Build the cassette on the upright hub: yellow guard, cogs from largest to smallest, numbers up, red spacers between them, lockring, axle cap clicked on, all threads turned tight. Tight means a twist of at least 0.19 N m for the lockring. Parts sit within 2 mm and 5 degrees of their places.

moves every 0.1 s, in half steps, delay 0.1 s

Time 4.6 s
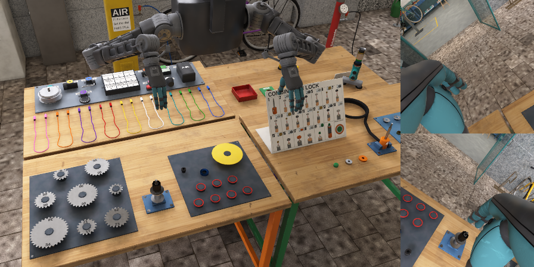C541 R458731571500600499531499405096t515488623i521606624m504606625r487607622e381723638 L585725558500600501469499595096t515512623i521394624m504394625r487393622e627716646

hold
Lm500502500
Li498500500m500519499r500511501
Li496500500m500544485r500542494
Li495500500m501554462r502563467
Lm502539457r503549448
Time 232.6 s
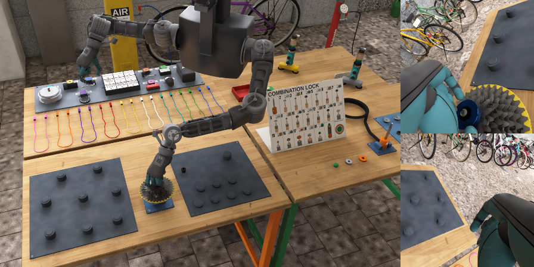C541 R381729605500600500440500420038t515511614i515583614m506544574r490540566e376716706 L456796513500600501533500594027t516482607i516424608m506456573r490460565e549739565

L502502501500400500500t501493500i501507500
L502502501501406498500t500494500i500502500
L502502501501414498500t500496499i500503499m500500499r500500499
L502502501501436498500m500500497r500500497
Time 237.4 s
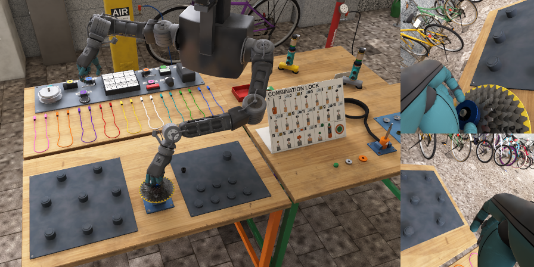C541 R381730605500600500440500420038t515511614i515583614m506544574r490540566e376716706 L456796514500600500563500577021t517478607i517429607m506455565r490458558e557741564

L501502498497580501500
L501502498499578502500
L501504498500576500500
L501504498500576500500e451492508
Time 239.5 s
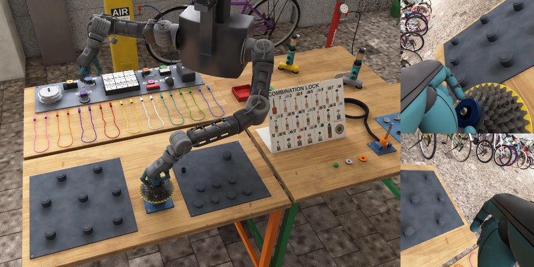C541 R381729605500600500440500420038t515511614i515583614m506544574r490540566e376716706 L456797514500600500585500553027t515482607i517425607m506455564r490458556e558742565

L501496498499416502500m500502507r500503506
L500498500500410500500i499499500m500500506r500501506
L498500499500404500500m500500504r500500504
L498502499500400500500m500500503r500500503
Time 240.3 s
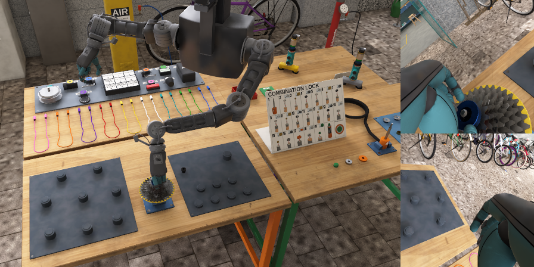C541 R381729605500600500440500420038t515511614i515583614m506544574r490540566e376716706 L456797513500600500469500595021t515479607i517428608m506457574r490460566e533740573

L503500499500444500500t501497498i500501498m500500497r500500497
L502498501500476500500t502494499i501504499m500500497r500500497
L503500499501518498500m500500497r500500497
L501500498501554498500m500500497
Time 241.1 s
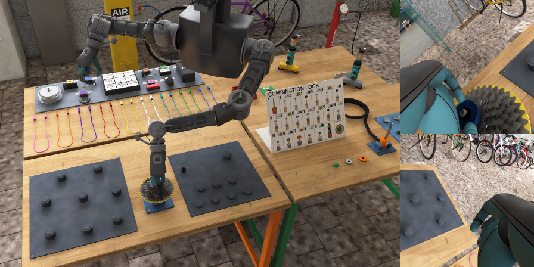C541 R381729605500600500440500420038t515511614i515583614m506544574r490540566e376716706 L456796513500600500509500600021t517478607i517429607m506456568r490459560e544739567

L501502498500602500500m500500498r500500499e579498478
L501502498500596500500t499492498i501505499m500500498
L501502498500590500500i501506498r500499498
L501502498499584502500t499491497m500499499
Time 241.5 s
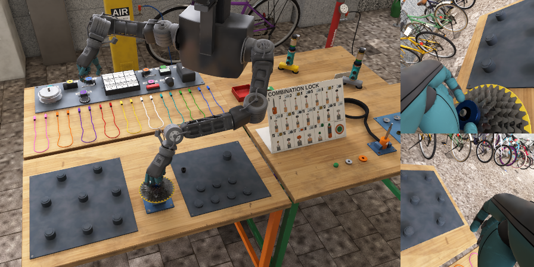C541 R381730605500600500440500420038t515511614i515583614m506544574r490540566e376716706 L456796514501600500570499572021t517478607i517429607m506456566r490458559e557739564

L501502498499580502500
L502502496500576500500t499489497i501508498m500500498r500500499
L501502498500576500500
L501504498500576500500
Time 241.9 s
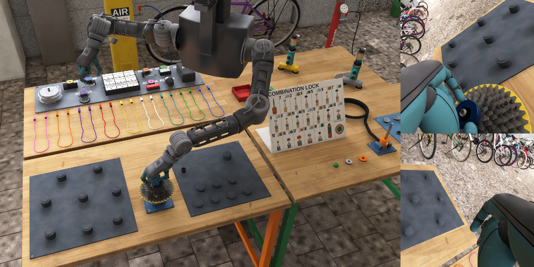C541 R381730605500600500440500420038t515511614i515583614m506544574r490540566e376716706 L456796514500600500597500525021t517478607i517429607m507456564r490458557e555740565

L501504498500566500500t499494498i501505499
L501504498500540500500t500499500i500501500m500500501
L499504497500504500500t500502500i500498500
L499504497500464500500t498504500i499496500
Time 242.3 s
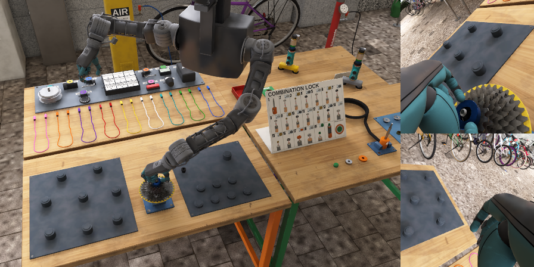C541 R381729605500600500440500420038t515511614i515583614m506544574r490540566e376716706 L456796514500600500600500497022t518479607i517429607m506456564r490458557e548740566

L501502498499436502500e561494483
L502500501499426502500t500502500i500498500e554500488
L499498502501424503500t500501500i500499500m500501504r500501504e531522501
L497500501501420503500m500500506r500501505e510532507
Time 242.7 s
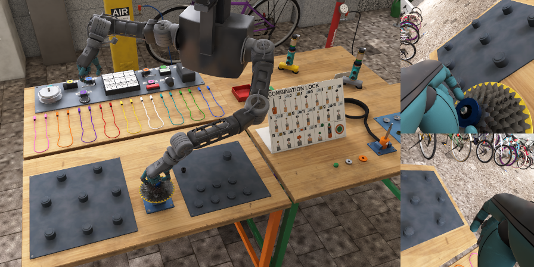C541 R382729604500600500440500420038t515511614i515583614m506544574r490540566e376716706 L456797513500600500590500544027t517482607i517425607m506456566r490458558e557742565

L498500499500416500500m500500506r500501506
L501498498500410500500m500500505r500501505
L499498497500404500500t500499500m500500504
L500500500500400500500
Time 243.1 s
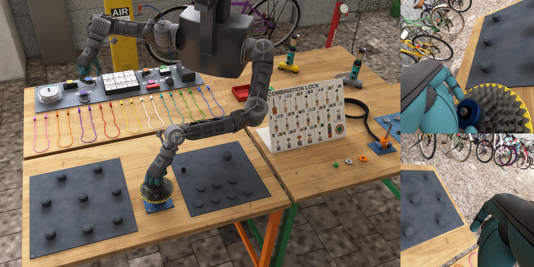C541 R381729604500600500440500420038t515511614i515583614m506544574r490540566e376716706 L456797513500600500546500589027t516482607i516425607m506456573r490460565e553745566

L500500500500398500500i500499501r500500501
L500500500500398500500t500497500i500503501
L502502501500406500500t501491500i501506501e401476534
L501502503501414498500t500497499i500503499m500500499r500500499e398452539
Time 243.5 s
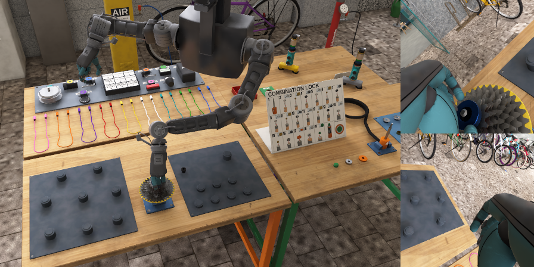C541 R381729605500600500440500420038t515511614i515583614m506544574r490540566e376716706 L456797513499600500478500597022t516479607i517428608m506456574r490460566e535743572

L503500499501428498500t500495498i500504498m500500497r500500497
L503498499498458499500t501492497i501507496
L503500499498494499500t501492498i501506498m500500497r500500497
L504500497500534500500i501505499m500500497r500500497
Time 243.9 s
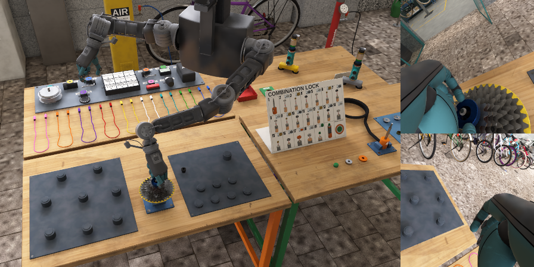C541 R381729605500600500440500420038t515511614i515583614m506544574r490540566e376716706 L456796513500600499448501586021t516479606i517429606m507456571r490459563e523738578

L502500496500562500500t501495499i500503500m500500497
L499500497500580500500t501493498i500504499m500500497r500500497
L499502497500592500500t501492498i501505499m500500497e599508457
L499502497500602500500t501491497m500500497r500499497
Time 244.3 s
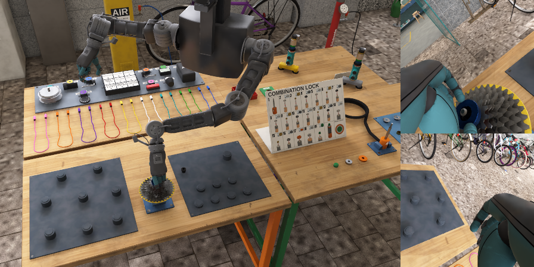C541 R381729605500600500440500420038t515511614i515583614m506544574r490540566e376716706 L456797513500600500497500600021t516479607i517429607m507456567r490459559e542741569

L499502497500604500500t501490497i501507498m500500497
L498502499500600500500t501489497m500500497r500499498
L498502499500596500500m500499498r500499499e549496488
L498502499500592500500r500499499
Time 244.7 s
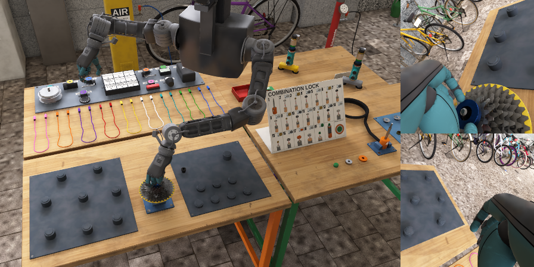C541 R382730605500600500440500420038t515511614i515583614m506544574r490540566e376716706 L456797513500600500563500578022t517479607i517429607m507456563r490458557e556741565

L498502499499584502500
L500502500499578502500
L500502500500578500500
L499504502500578500500
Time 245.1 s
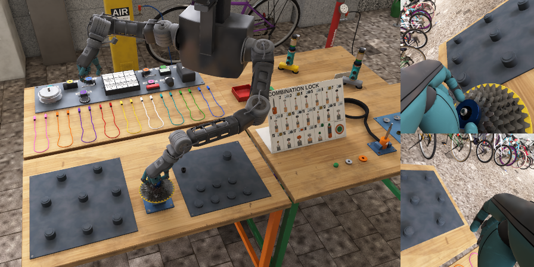C541 R381729605500600500440500420038t515511614i515583614m506544574r490540566e376716706 L456796513500600500595500531022t518479607i517429607m507455563r490457556e556742565

L499504502500576500500t499491497i501506499e442492512
L499504502500552500500t500497499i501502500
Lt500501500i500499500
L500502500500480500500t500503500i500497500
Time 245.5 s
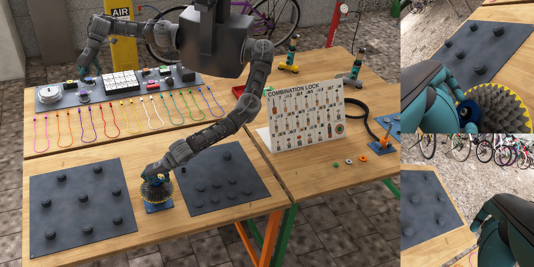C541 R381729604500600500440500420038t515511614i515583614m506544574r490540566e376716706 L456796513500600500600500495022t518479607i517429607m507455563r490457556e547740566

L500502500499446502500t499504500i499497500
L502502501499428502500
L499500502499424502500i499498500m500501504r500501503e539510495
L497496501501422503500i500499501m500502507r500502506
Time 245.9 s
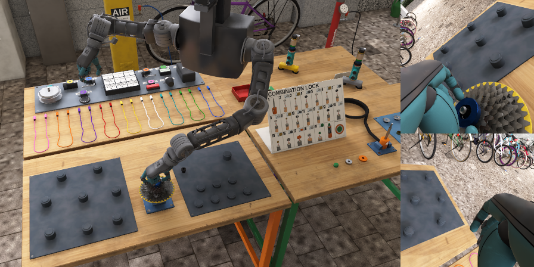C541 R382729605500600500440500420038t515511614i515583614m506544574r490540566e376716706 L456797513500600499592500539027t517483607i516425607m507455564r490458557e557741564

L497498501502418501500t500499500i500499501m500502507r500502506
L501498498502414501500t499499500m500500506r500501506
L499500497500410500500m500499504
L500500500500406500500m500499503r500500503
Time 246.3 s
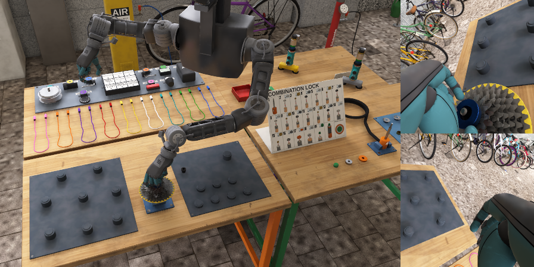C541 R381729605500600500440500420038t515511614i515583614m506544574r490540566e376716706 L456797513500600500553500585026t516482607i516425608m507457572r490460565e555742565

L500500500500400500500
L500500500500398500500
L500502500500400500500t501490499i501509500e402488536
L501502503500410500500t500497499i500502499e397470536
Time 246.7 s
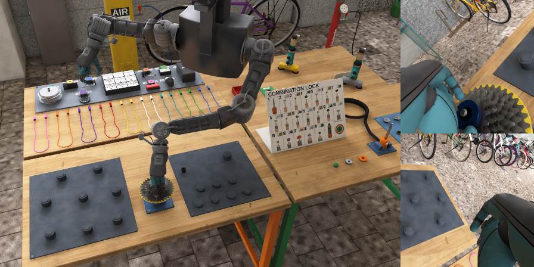C541 R381729605500600500440500420038t515511614i515583614m506544574r490540566e376716706 L456797513500600500485500599023t516480607i517427608m507456574r490460566e538742571

L502500501500418500500t500496499i500503499m500500498r500500498e395456544
L503498499500442500500t502494498i501505497m500500497r500500497
L501498498500472500500t502492498i501507498m500500497r500500497
Lt502491498i501509498m500500497r500500497
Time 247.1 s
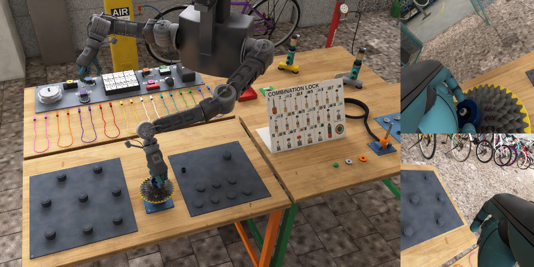C541 R381729605500600500440500420038t515511614i515583614m506544574r490540566e376716706 L456797513499600500447500585021t516479606i517429607m507456571r490460563e523736578

Lt501490498m500500497r500500497
Lm500500497r500500497
Lt502489497m500500497r500500497
Lm500500497r500499497
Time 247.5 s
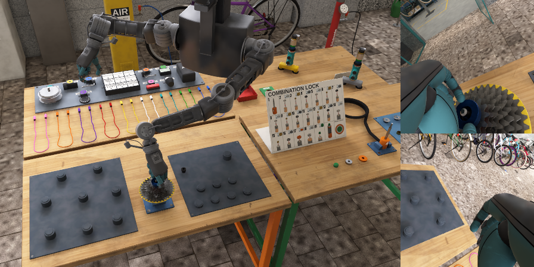C541 R381729605500600500440500420038t515511614i515583614m506544574r490540566e376716706 L456796513500600499446500584021t516479607i517429608m507456567r490460559e523736578

L501502498501522498500
L501502498501552498500m500500497r500499498
L499502497500574500500e596508447
L499502497500588500500
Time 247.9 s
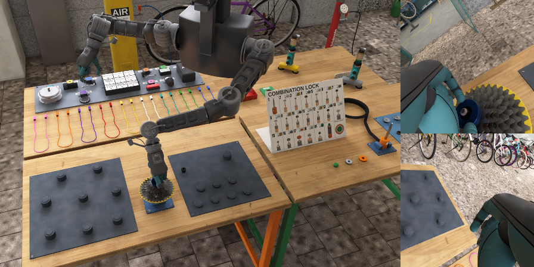C541 R382730605500600500440500420038t515511614i515583614m506544574r490540566e376716706 L456797513500600499474501597021t517478607i517429608m507456564r490458557e534738571

L499502497500596500500t500490497m500499499r500499499
L499502497500602500500e594500468
L498500499500602500500
L498500499500598500500
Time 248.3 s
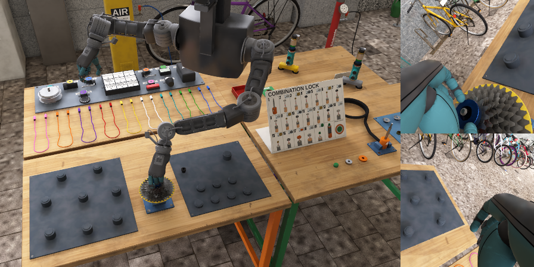C541 R382730605500600500440500420038t515511614i515583614m506544574r490540566e376716706 L456797513500600500542500591021t517478607i517429608m507455563r490457556e553737564

L498502499500590500500e539494491
L498500499500584500500
L498500499500578500500
L497502501500576500500
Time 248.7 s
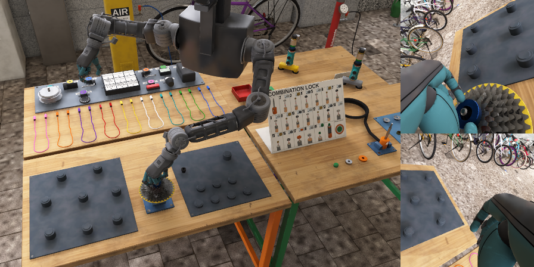C541 R381729605500600500440500420038t515511614i515583614m506544574r490540566e376716706 L456797513501600500586500551021t517478607i517429608m507455563r490457556e558737563

L499502502500574500500
L499502502500576500500
L499502502500570500500t499493498i501506498
L499502502500544500500t500498499i501502499
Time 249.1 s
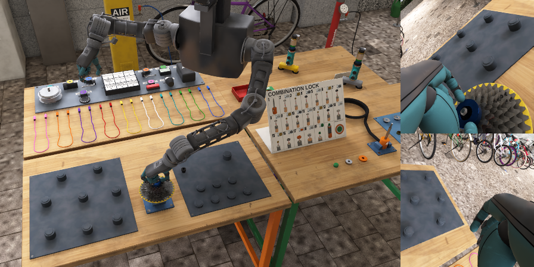C541 R381729605500600500440500420038t515511614i515583614m506544574r490540566e376716706 L456796513500600500600500501021t517478607i517429608m507455563r490457556e549740566

L499502502500510500500t500502500i500499500
L500502500500472500500t499504500i499497500
L500502500500442500500t498504500i499496500e556494484
L500500500499430502500
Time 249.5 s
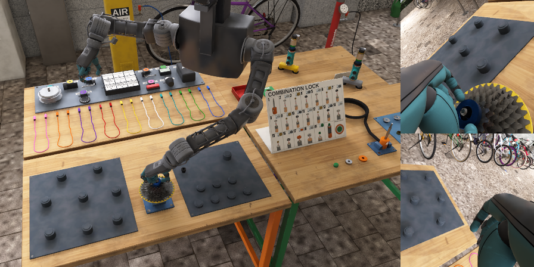C541 R381729605500600500440500420038t515511614i515583614m506544574r490540566e376716706 L456797513500600500599500515026t516482607i516426608m507455563r490457556e553739565

L500498500499428502500t501501500i500498500m500501503r500501502e540494492
L500500500501428503500t501500500m500501507r500501505e520518501
L499500502502424501500m500502507r500502507e504528509
L500500500502416501500m500500506r500502506
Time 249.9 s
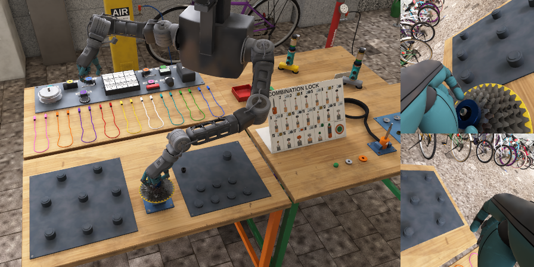C541 R381729605500600500440500420038t515511614i515583614m506544574r490540566e376716706 L456797514500600500578500562027t517483607i516424608m507457569r490459561e558741564

L499498497500410500500m500500505r500501505
L499498497500406500500
L501500498500400500500
L500500500500398500500
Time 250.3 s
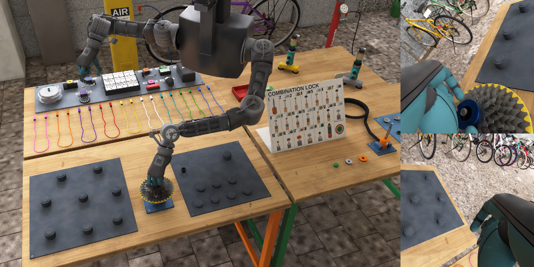C541 R381729605500600500440500420038t515511614i515583614m506544574r490540566e376716706 L456797513500600500523500597027t517482607i516424608m507457574r490460565e548743567

L500500500500400500500t501491500i501508500e401486534
L501500503500408500500t500495500i500502499e399472537
L502500501499416497500t499496499i500503499m500500499r500500499
L503500499499440497500t500494498i501505498m500500497r500500497
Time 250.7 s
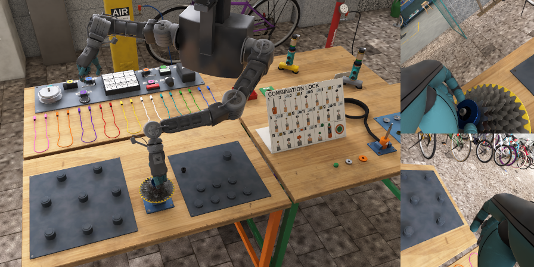C541 R381729605500600500440500420038t515511614i515583614m506544574r490540566e376716706 L456797513500600500458500591022t516479607i517428607m507457574r490460565e528739575

L502500501500470500500t501492498i501507498
L502500496500510500500t502495499i501505498m500500497r500500497
L502500496501548498500t501496499i500504499m500500497r500500497e564508459
L501500498501572498500i500503499m500500497
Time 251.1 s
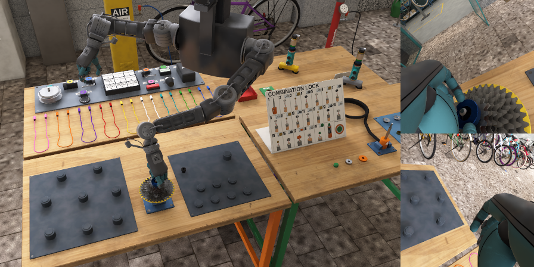C541 R381729605500600500440500420038t515511614i515583614m506544574r490540566e376716706 L456797513500600500460500591021t517479607i517429607m507456570r490460561e529739575

L501500498500586500500t500495498m500500497r500500497
L501502498500596500500t500494498i501504499m500500497
L501502498500602500500t500493498i501505498m500500497r500499497
L499502497500602500500t499493498m500500497
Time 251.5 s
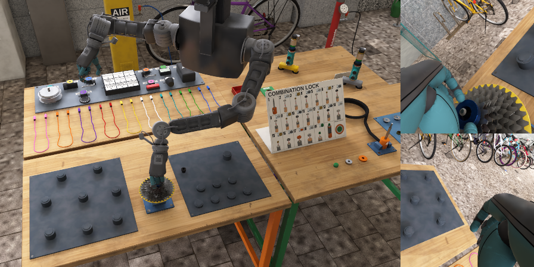C541 R381729605500600500440500420038t515511614i515583614m506544574r490540566e376716706 L456797513500600500523500597021t517478607i517429607m507456566r490460558e548741566

L499500497500598500500t499489497i501509498m500499498
L501500498500594500500m500499498r500499499
L501502498500588500500
L501502498499582502500m500499499r500498499
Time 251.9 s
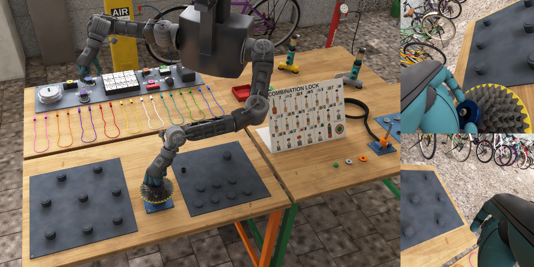C541 R381729605500600500440500420038t515511614i515583614m506544574r490540566e376716706 L456797514500600500578500562021t517479607i517430607m507455563r490458556e557742564

L501502498500578500500
L501502498500576500500
L501504498500578500500e452492509
L500504500500568500500t499493498i501505499
